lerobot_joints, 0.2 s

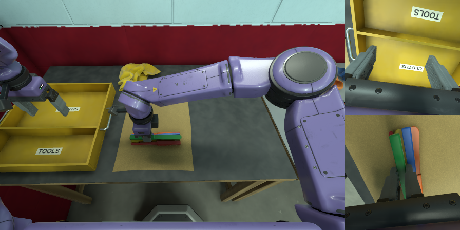R joints 110 1 70 94 85 83 -28, 397 90 54, 0 0 -100, 100 1 0, 15. L joints 154 -14 -36 111 49 -68 -28, 432 397 158, 0 0 -100, 0 100 0, 94. Torso joints 662. Base. Head 0 54. Camera 123 0 568, 58 0 -81, 0 -100 0
{"right_j1.pos": 109.8, "right_j2.pos": 1.3, "right_j3.pos": 70.1, "right_j4.pos": 94.2, "right_j5.pos": 85.4, "right_j6.pos": 83.4, "right_j7.pos": -28.4, "right_grip.pos": 16, "left_j1.pos": 154.1, "left_j2.pos": -14.1, "left_j3.pos": -35.5, "left_j4.pos": 111.5, "left_j5.pos": 49.3, "left_j6.pos": -67.9, "left_j7.pos": -27.8, "left_grip.pos": 100, "t1.pos": 662.0, "forward.pos": 0.0, "left.pos": 0.0, "turn_left.pos": 0.0, "pan.pos": 0.0, "tilt.pos": 54.5}

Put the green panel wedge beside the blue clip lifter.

{"right_j1.pos": 108.1, "right_j2.pos": 0.7, "right_j3.pos": 69.0, "right_j4.pos": 93.8, "right_j5.pos": 84.4, "right_j6.pos": 81.8, "right_j7.pos": -27.4, "right_grip.pos": 13, "left_j1.pos": 154.1, "left_j2.pos": -14.1, "left_j3.pos": -35.5, "left_j4.pos": 111.5, "left_j5.pos": 49.3, "left_j6.pos": -67.9, "left_j7.pos": -27.8, "left_grip.pos": 100, "t1.pos": 662.0, "forward.pos": 0.0, "left.pos": 0.0, "turn_left.pos": 0.0, "pan.pos": -0.2, "tilt.pos": 54.4}
